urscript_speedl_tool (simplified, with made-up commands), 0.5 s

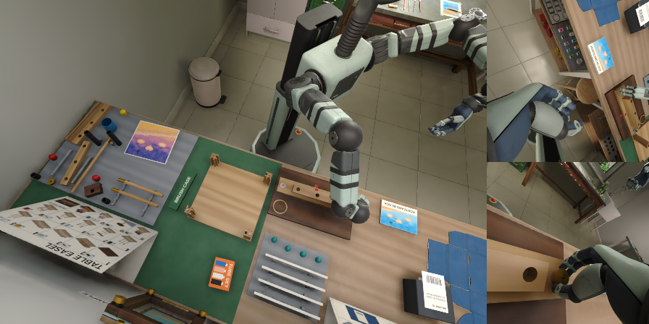R 467 919 234, 0 100 0, 80 0 60, 20, tips 11 21 105, 20 55 105, 5 54 105, -8 34 52. L 751 718 478, -93 28 -26, -34 -91 24, 20, tips 12 -23 105, 18 -55 105, 3 -55 105, -10 -56 102. Base. Camera 962, 3 91 42, 100 -3 0

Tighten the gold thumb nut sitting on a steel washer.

right: speedl(in_tool([0.001, 0.001, 0.000, 0.00, -0.02, 0.47]), a=5)
right: rq_move(182)
right: set_thumb([-0.005, -0.028, 0.007])
right: set_index([-0.001, 0.011, 0.002])
right: set_middle([0.002, 0.010, 0.003])
right: set_ring([0.000, 0.000, 0.003])
left: speedl(in_tool([-0.001, 0.000, -0.001, 0.00, 0.00, 0.00]), a=5)
left: rq_move(194)
left: set_thumb([0.000, 0.000, 0.000])
left: set_index([0.000, 0.000, 0.000])
left: set_middle([0.000, 0.000, 0.000])
left: set_ring([0.000, 0.000, 0.000])
set_base([0.000, 0.000, 0.000])
